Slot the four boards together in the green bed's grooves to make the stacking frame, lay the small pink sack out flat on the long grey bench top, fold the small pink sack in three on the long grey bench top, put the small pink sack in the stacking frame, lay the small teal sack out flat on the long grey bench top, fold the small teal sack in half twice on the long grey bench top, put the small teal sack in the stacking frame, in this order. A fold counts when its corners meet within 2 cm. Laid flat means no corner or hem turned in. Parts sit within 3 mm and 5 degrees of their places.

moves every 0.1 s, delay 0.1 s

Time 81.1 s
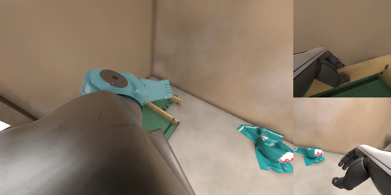C548 R627613206522583551589461525034t515522624i521571625m504571625e542596127 L448633367534581547580502440006t515466625i522446627m504444625e518582335 E569548

L501507499e502509490
L500504499e501504494
hold
L500500500
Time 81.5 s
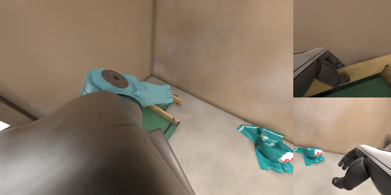C548 R627613206522583551589461525034t515522624i521571625m504571625e542596127 L448636366534581547580502440006t515466625i522446627m504444625e519585331 E569548

hold
hold
L500500500e501503496
L500501500e502506492
L501502501500501501500e502507491
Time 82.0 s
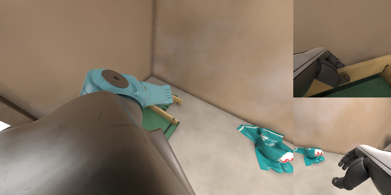C548 R627613206522583551589461525034t515522624i521571625m504571625e542596127 L448636366534581547580502440006t515466625i522446627m504444625e519586330 E569548

L501503501e502506491
L500503501499500501500e502506490
L500503501e502506490
L501505500
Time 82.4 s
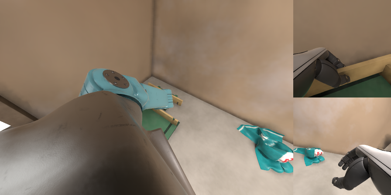C548 R627613206522583551589461525034t515522624i521571625m504571625e542596127 L448638367533582546580502440006t515466625i522446627m504444625e520589326 E569548

L500506500499500501500
L500505500
L500503500
hold
